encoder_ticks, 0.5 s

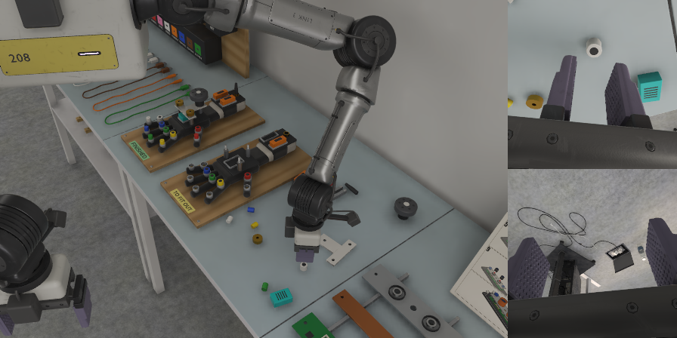R joints 69 13 -76 89 69 -98 72, 518 13 336, 0 0 -100, 0 100 0, 94. L joints -6 74 -48 107 48 -48 -61, 235 455 66, 0 0 -100, 98 -19 0, 31. Torso joints 543. Base. Camera 936 260 958, -74 8 -67, 12 99 -1
2832,2191,1184,3057,2832,931,2868,94,1975,2887,1500,3268,2597,1502,1355,31,543,0,0,2048

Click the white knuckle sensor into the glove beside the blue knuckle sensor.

2832,2191,1184,3057,2832,931,2868,94,1981,2858,1495,3232,2590,1506,1339,31,543,0,0,2048
